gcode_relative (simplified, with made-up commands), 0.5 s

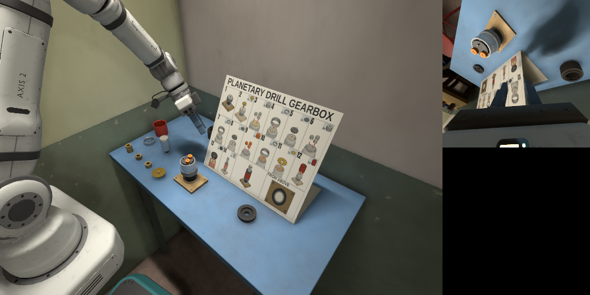R 553 -80 148, 4 -52 -85, 77 56 -31, 36. Base. Camera 35 -482 593, 66 42 -63, 51 -86 -3

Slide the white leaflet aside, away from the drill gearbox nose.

G91 G1 X46.6 Y2.9 Z20.6 A-17.5 B-3.7 C-26.1 S36.2
